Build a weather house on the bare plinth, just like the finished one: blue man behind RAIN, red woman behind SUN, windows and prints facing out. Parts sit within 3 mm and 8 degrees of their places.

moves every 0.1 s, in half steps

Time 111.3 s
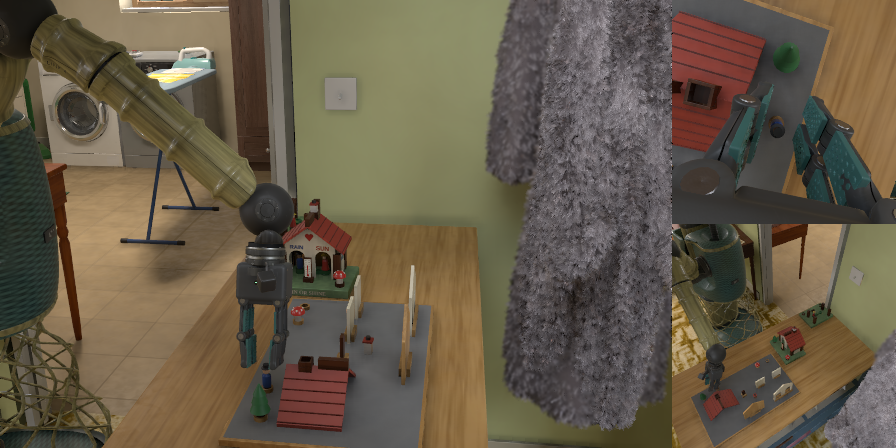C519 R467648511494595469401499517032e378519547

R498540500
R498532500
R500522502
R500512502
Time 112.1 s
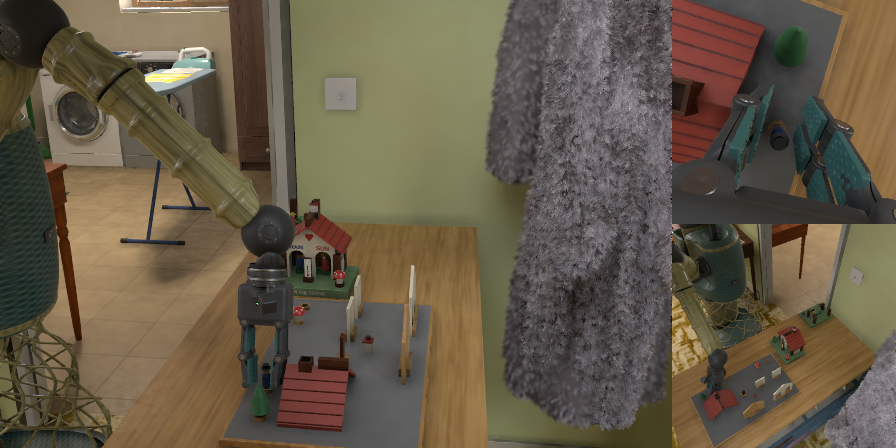C519 R467656511494595469401499517032e381522546

hold
R500498502
hold
hold
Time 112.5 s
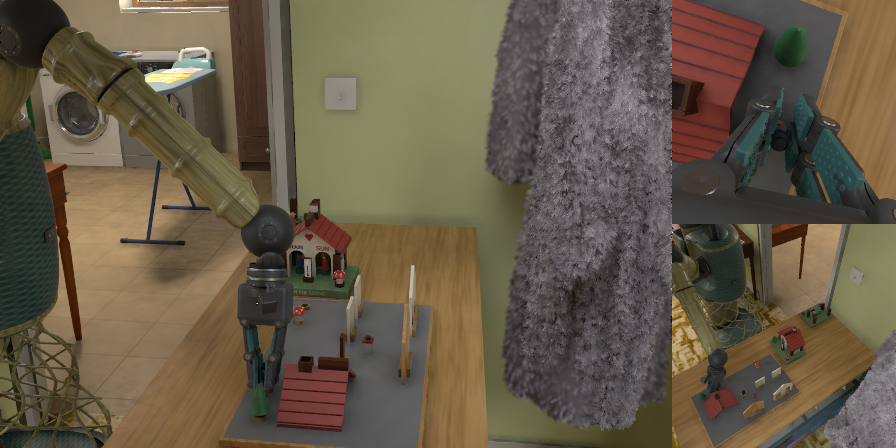C519 R467656511494595469401499517014e381522546

R500492500500500500494
R500478500
R500464502
R498456502
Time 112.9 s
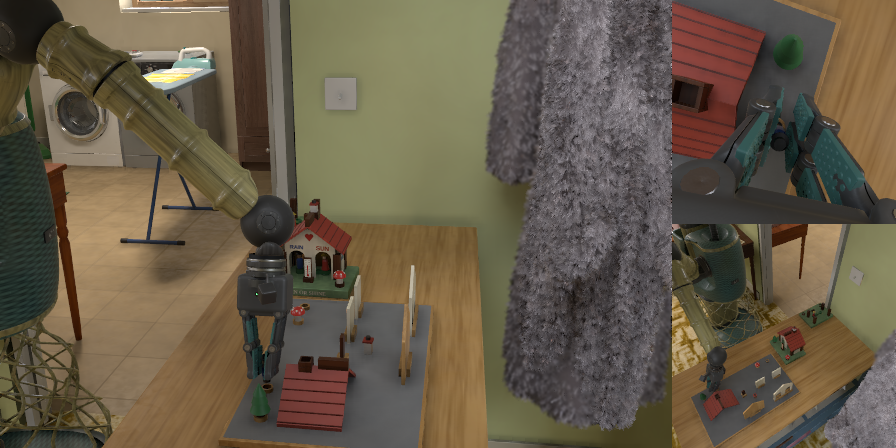C519 R467651511494595469401499517014e379520546

R500464500
R500482500
hold
hold
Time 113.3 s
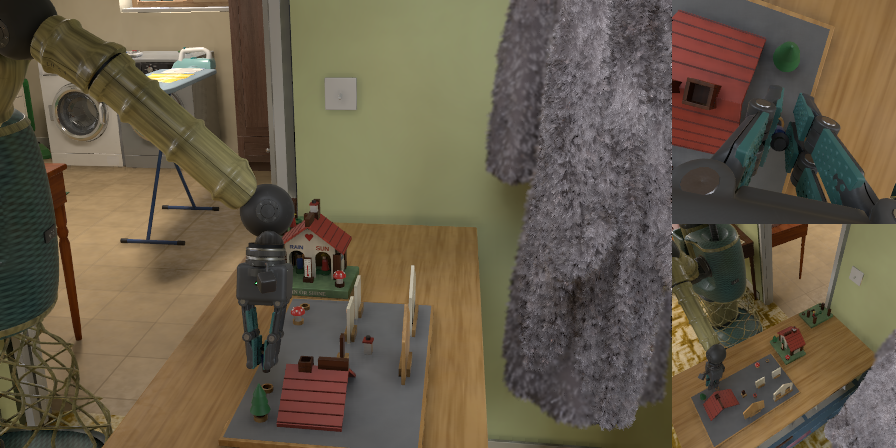C519 R467647511494595469401499517014e377519546

hold
R498476502500498500500
R500450504500496500500
R499422508500494500500e465470508
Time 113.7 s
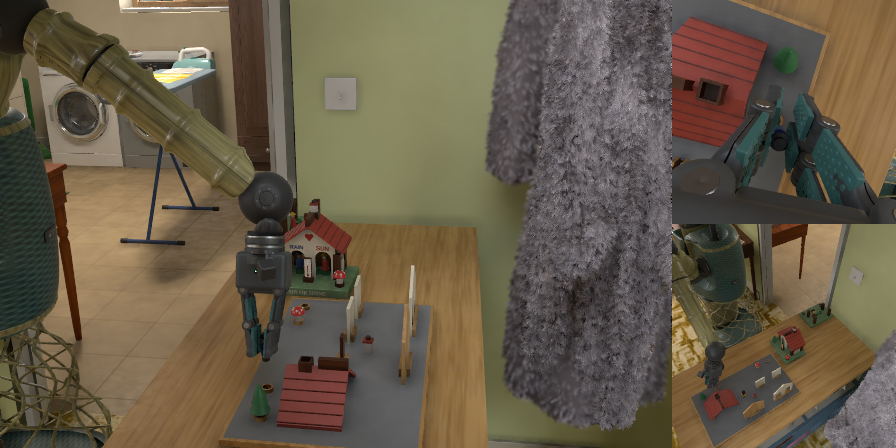C519 R467640512495595469401499515014e374516546

R498408514500494500500
R501400528500492500500
R501404542500492500500
R501418562500492500500
